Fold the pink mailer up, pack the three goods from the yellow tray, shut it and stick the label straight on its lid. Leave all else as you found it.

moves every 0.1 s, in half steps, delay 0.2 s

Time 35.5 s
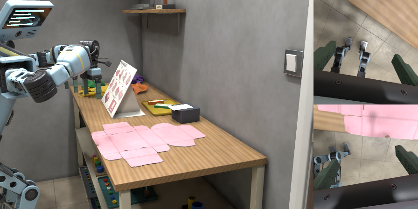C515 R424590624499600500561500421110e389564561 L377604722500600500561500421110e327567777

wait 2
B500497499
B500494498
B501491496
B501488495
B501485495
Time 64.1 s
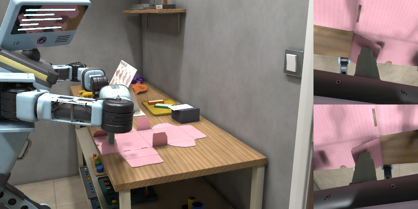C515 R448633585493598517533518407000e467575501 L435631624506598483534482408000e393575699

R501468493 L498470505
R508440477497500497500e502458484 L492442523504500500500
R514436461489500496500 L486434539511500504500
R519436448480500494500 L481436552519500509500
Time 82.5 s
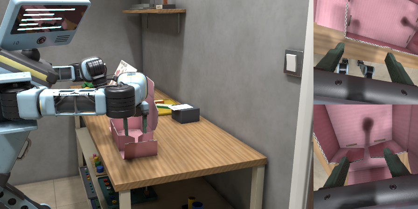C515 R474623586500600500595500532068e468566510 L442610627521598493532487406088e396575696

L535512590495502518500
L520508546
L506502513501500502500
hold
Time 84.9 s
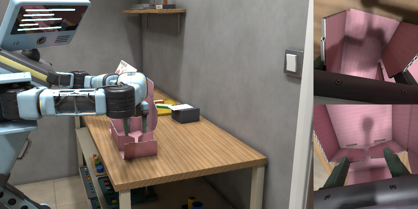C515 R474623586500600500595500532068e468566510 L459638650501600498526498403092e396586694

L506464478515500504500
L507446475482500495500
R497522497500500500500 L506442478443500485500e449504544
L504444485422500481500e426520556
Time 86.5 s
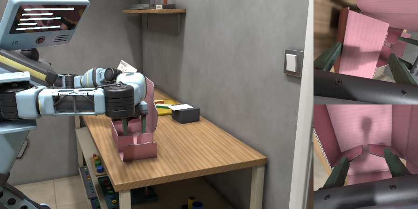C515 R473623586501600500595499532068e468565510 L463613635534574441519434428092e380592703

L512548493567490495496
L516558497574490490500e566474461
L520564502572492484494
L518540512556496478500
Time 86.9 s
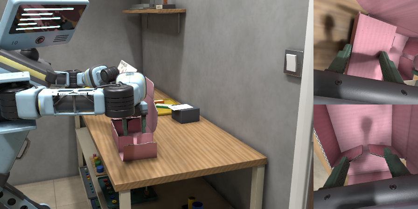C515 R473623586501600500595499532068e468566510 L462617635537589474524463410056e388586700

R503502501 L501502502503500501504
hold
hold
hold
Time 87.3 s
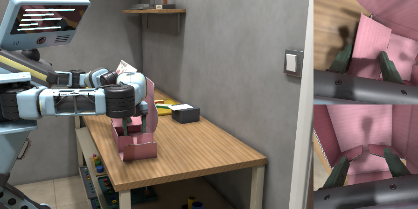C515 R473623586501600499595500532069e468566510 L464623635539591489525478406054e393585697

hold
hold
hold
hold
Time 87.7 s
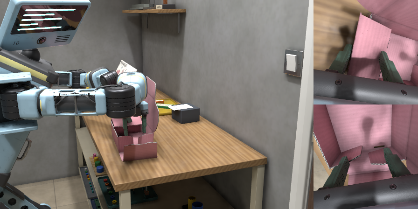C515 R473623586500600500595500532068e468565510 L464623635539591490525479406054e393585697

R500496496502508499500 L500502500500500500460
R500488491502516499500 L500502500500500500460
R505490481500514500500 L500502500500500500460
R505500472 L500500500502500499490
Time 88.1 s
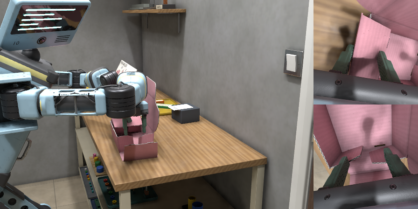C515 R473622586500600500596500529068e468565509 L464623635539591490525478406042e393585697

R504518479 L500500500502500499490
R499530494 L500500500498500501537
R498530501 L502496495486502502500
R498530501 L504492489475504502500
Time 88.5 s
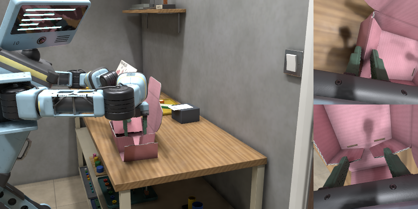C515 R474622582500600500597500524068e468566505 L464623635540591490525479406019e393585697

R497530499 L507494486481504502500
L507498482
L506500484
hold
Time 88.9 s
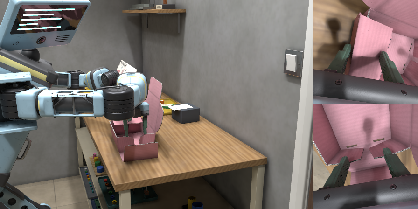C515 R474622582501600500597499524067e468566505 L464621633538590478523468408057e391586698

hold
hold
R496528500501498502492
R496528500501498502483 L502502499
R495526498 L503502497
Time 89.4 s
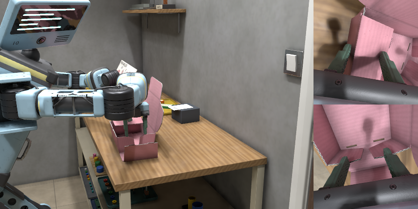C515 R474622582501600500597499524067e468566505 L465621631538590478523468408057e392586697

L502502495498498501500
R495522498
hold
L501502497500500500500
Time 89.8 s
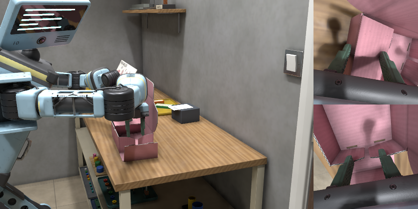C515 R474623582501600500597499525050e468566505 L465621631538590478524467409057e392587697

hold
hold
L504518500532498493500
L509532505559494485493
L511532510555494481500
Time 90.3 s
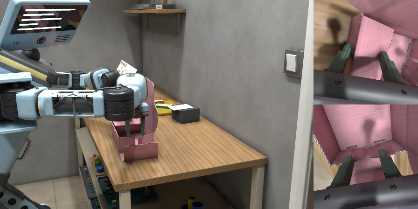C515 R474623582501600501597499525050e468566505 L465621631538590478524468408057e392586697

L508530518535498480478e512500488
L505530522516500487500e495504504
L503530518504500494490
L502528514502500499482
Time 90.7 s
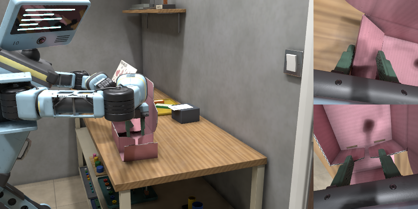C515 R474623582501600501597499525050e468566505 L466627633549586512525499403036e399585691

L501532513500500500490
L501538506498500501490
L500540504501498502491
L500536500501500502494
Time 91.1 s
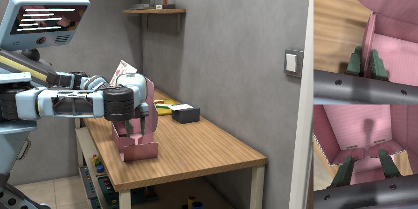C515 R474623582501600501597499525050e468567505 L466631636552584513525500403018e397587693

L501536497
L501538497500500504504
hold
L501538497
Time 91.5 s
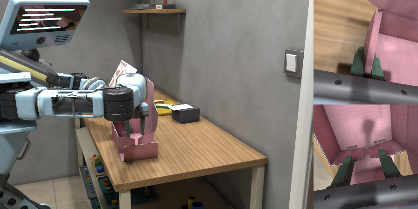C515 R474623582501600501597499525049e468567505 L466634637553584513525500403009e396588693

L504530498502498499487
R497522499
hold
hold
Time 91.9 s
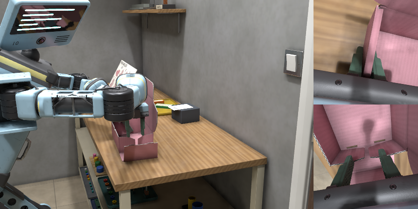C515 R474623582501600501597499525049e468567505 L466635636551585512524499403013e396589693

hold
hold
L506530498
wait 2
L504532500500498496510
L503534503500498496506
L503534503503498497500
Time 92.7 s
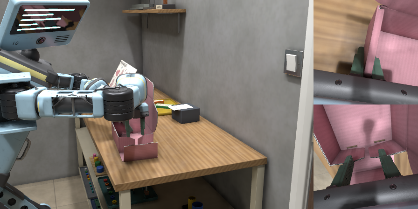C515 R474623582501600501597499525050e468567505 L466635637550586513525500403009e396589693

L504534505505498496508
L503534507510498498500
L503534512517498499509
L502534514522500499500
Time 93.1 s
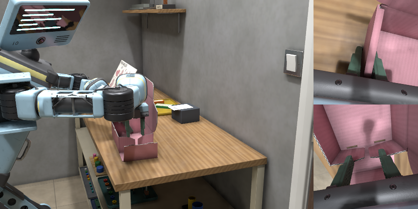C515 R474623582501600501597499525050e468567505 L466635636550586512525499403023e396589693

L502534514522500499500
L503534512516498497500
L505532507508498494492
L506522499496498491500
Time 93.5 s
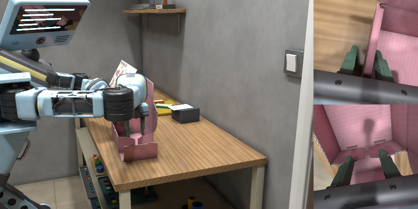C515 R474623582501600501597499525049e468567505 L465636638547586521524511403032e399588691

R497518499 L507512495487498490487e484506513
R493498499 L507502495486498489500
R489474496500506500513 L507494497489498490490
R488464488503534501500e497480484
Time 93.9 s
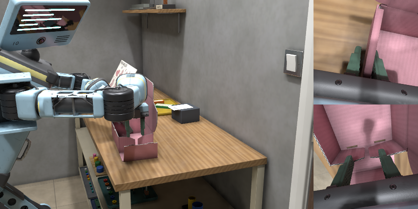C515 R474623582500600501597499525049e468567505 L465635637548586517524506403018e398588692

R487470480505566507515e494480472
R491480474506582508500
R498484470506584508512
R504488468504584509500
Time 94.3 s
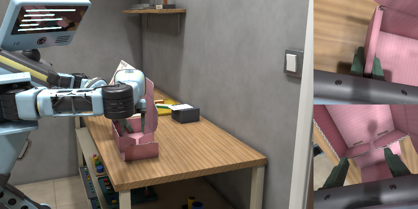C515 R471617579499600502600501500074e467563502 L466635637551585513525500403009e396588693

R510490467503584507512
R515494469505584507500e488494462
R516498471506582508512e486494458
R520500472506582508500
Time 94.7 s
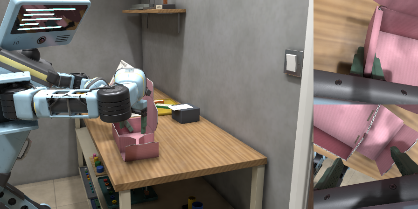C515 R472614574496600506585507448093e465563493 L466634637551585513525500403009e396588693

R521502473503578507500
R513500485502550504500
R505500496
hold
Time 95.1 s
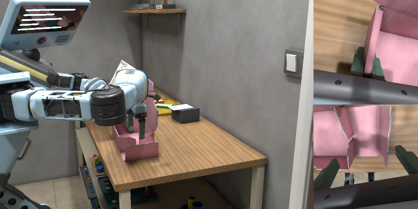C515 R476614567496599513533513406110e462563485 L466635637551585513525500403009e396588693

R500502500
hold
hold
R499502498
R500502496
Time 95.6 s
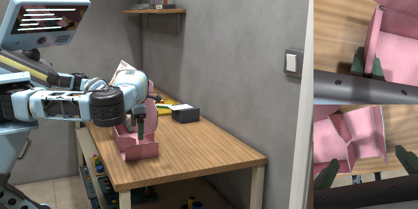C515 R476614566497599513525513404110e462563484 L466635637551585513525500403009e396588693

hold
R499500498
hold
hold
R504520505503500501500
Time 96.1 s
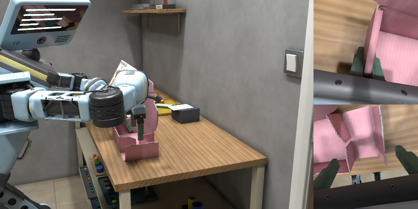C515 R476614565497599513525513404110e462563483 L466635637551585513525500403009e396588693

R508540509505500502500
R509550511
R507552512
R504566520488500497500e515516539
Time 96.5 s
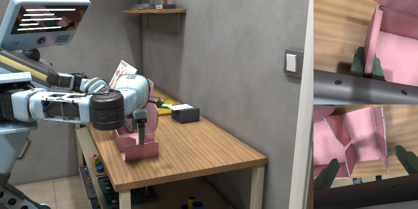C515 R477619567496599515525516404110e462565483 L466635637551585513525500403009e396588693

R504580524475502493495e523514568
R504572520480500494500
R501556508489500496500
R500540500
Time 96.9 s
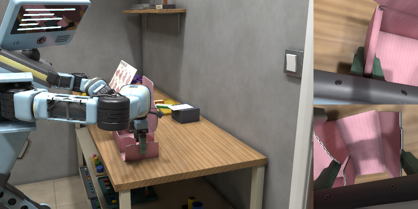C515 R478634571498600504525504403105e465569492 L466635637551585513525500403009e396588693

R499528503502500499486
R499516507
R500508504496500500500
R497490508486500497500
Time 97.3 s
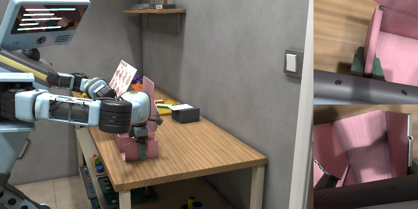C515 R478641572500600503526503403093e465573496 L466635637551585513525500403009e396588693

R496468511482502495500
R496448515514500503500
R494438516554498514500e478496414
R496440511576498519500e461516386 L501500493499500498500
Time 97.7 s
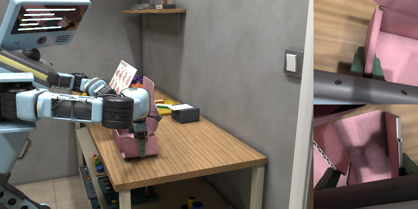C515 R478637574501600496525496403092e467572500 L466635638551585514525501403009e396588693

R496442511579500520503e454528394 L501500493
R496446515577500521500e452532410
R493454518569500518503e458534433
R491466530548504505500e476522465
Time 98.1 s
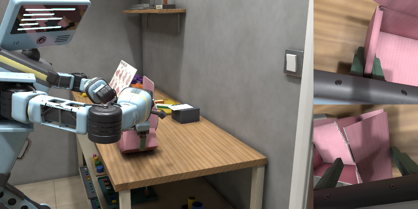C515 R477624575488588546522548415096e460574480 L466635638551585514525500403009e395588693

R488482547526510495500
R482498564513512490500
R481512567506512489500
R494510535500510489500
